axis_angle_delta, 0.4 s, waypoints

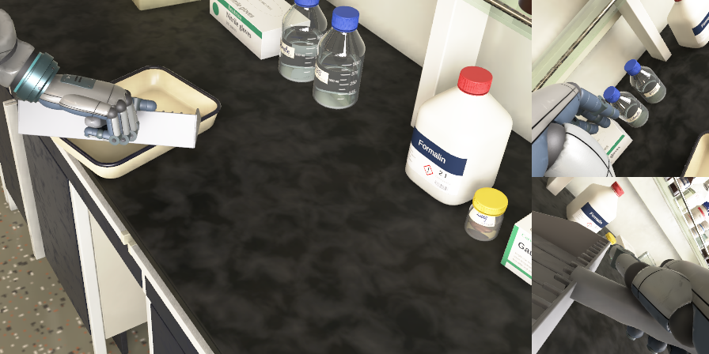R 444 114 165, 33 -16 -93, 93 22 29, 0, tips 64 96 79, 21 35 77, 5 32 70, -11 29 63, -27 30 58. L 391 467 345, 0 0 -100, -92 -39 0, 93, tips 15 10 122, 21 -103 119, 4 -105 123, -13 -106 119, -28 -102 98. Camera 694 -656 795, -6 77 -64, 99 12 5

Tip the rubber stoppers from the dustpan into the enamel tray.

right position: -0.3 2.6 4.1; rotation: -0.95 -0.28 0.12 10.1; thumb: 0.1 -0.1 0.1; index: 0.0 0.0 -0.7; middle: 0.0 0.1 -0.8; ring: 0.0 0.1 -0.5; little: 0.0 0.0 -0.2
left position: 0.0 -0.1 0.0
